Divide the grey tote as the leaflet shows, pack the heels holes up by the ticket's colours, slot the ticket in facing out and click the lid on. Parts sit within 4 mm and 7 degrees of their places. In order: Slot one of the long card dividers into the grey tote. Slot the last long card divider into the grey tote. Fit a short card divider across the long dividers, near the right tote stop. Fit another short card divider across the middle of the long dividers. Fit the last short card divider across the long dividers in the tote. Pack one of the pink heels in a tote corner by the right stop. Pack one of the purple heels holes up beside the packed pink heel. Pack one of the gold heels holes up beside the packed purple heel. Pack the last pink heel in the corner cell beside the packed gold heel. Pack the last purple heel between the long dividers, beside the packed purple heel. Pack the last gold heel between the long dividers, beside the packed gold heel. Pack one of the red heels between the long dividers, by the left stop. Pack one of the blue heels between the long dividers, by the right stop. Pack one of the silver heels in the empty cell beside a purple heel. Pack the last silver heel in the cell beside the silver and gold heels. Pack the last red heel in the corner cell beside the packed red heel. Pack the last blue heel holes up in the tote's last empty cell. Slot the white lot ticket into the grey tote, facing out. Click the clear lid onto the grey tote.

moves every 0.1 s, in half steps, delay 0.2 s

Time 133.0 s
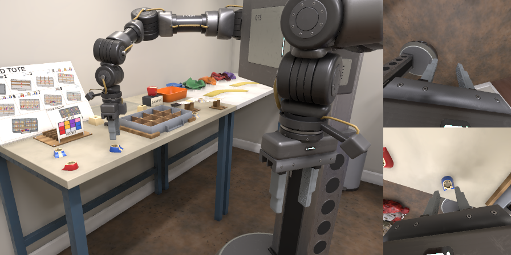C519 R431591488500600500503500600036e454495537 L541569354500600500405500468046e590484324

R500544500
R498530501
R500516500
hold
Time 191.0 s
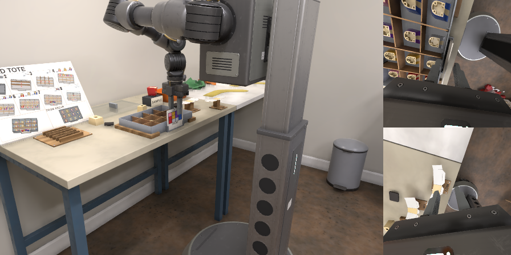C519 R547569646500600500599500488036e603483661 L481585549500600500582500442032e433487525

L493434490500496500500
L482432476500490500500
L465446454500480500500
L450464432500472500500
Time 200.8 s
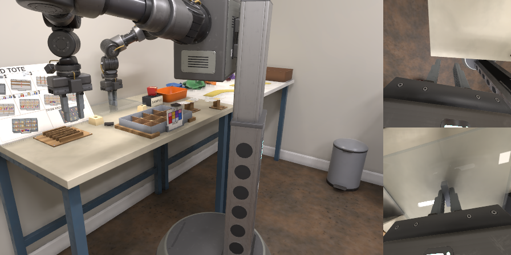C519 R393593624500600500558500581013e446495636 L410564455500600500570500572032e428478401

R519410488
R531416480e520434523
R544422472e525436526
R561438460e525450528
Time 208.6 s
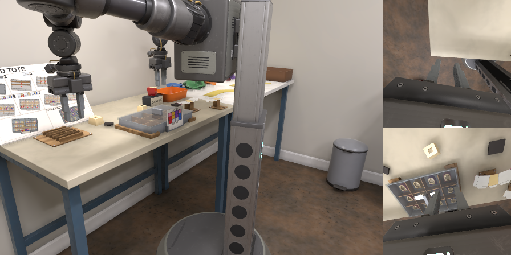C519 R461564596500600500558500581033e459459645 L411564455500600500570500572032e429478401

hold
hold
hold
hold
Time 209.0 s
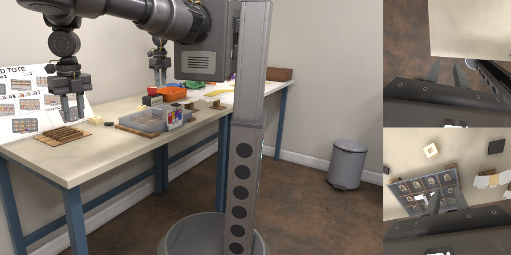C519 R461564596500600500558500581033e459459645 L410564455500600500570500572032e429478401

done
